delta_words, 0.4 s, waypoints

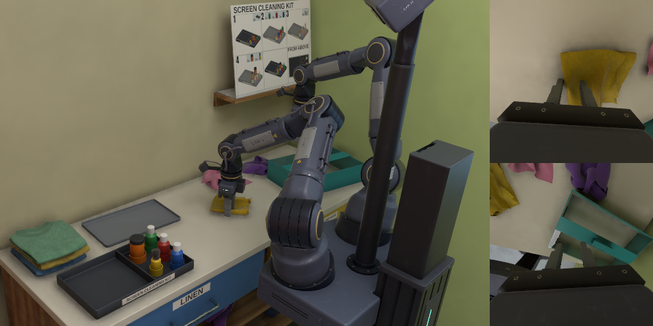R 235 662 1697, 0 100 0, 40 0 92, 34. L 8 839 1477, 2 100 8, 24 -8 97, 32. Base. Camera 854, 3 41 91, 100 -7 0

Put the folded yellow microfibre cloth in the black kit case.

R right 0 L right 1 away 1 tipaway 0 close 6 B500500500
